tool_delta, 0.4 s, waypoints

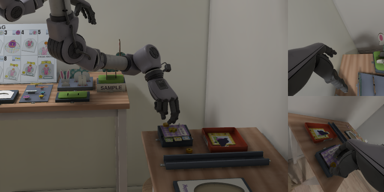R 82 545 1438, 1 100 0, 54 0 -84, 32, tips 15 23 124, 23 70 126, 5 70 125, -11 40 66, -27 38 60. L -286 327 2130, 0 100 0, -73 0 -68, 96, tips 15 12 123, 26 -105 124, 5 -106 125, -16 -106 122, -40 -102 103. Base. Camera 609, 0 31 95, 100 0 0

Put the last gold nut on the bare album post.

R493550485500499457499t500500500i500499500m500499500r500500500l500500499 L500500500 B500500500
